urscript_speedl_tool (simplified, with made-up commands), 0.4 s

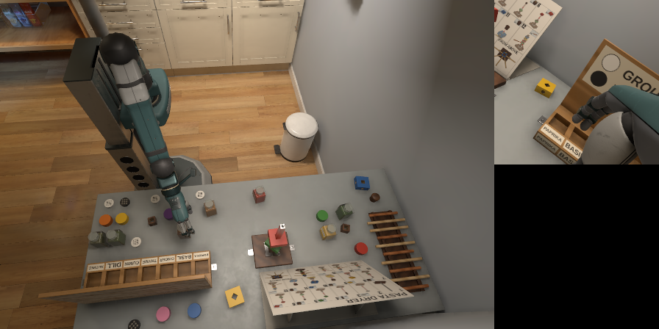R -178 951 318, 21 97 -9, 17 -13 -98, 67, tips 15 5 125, 21 88 126, 4 88 125. Base. Camera 1115, 3 86 51, 100 -3 0

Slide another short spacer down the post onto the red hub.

speedl(in_tool([-0.197, -0.105, 0.019, 0.04, -0.37, -0.15]), a=5)
rq_move(77)
set_thumb([0.000, 0.000, 0.000])
set_index([0.000, 0.000, 0.000])
set_middle([0.000, 0.000, 0.000])
set_base([0.000, 0.000, 0.000])
